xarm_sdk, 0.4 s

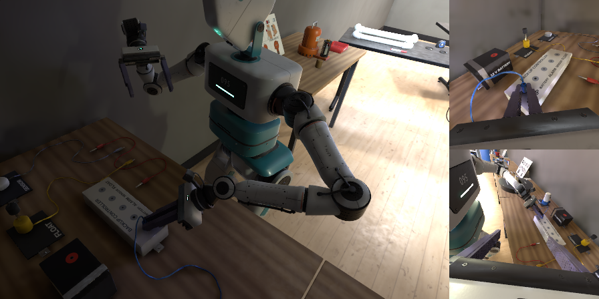R 333 -176 289, 15 80 -58, 99 -17 3, 128. L 539 172 77, 71 -44 -55, -53 -85 0, 14. Base. Camera 701 661 762, -51 -58 -63, -79 61 7
right.set_servo_cartesian([333.2, -176.1, 289.4, 177.2, -54.6, 82.5])
right.set_gripper_position(850)
left.set_servo_cartesian([538.6, 172.2, 76.5, -179.7, -56.7, -32.1])
left.set_gripper_position(96)
base.move(0.0, 0.0, 0.0)

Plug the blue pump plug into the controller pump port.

right.set_servo_cartesian([335.1, -175.6, 289.1, 177.5, -54.5, 82.3])
left.set_servo_cartesian([538.6, 172.2, 79.4, -180.0, -54.9, -31.7])
left.set_gripper_position(0)
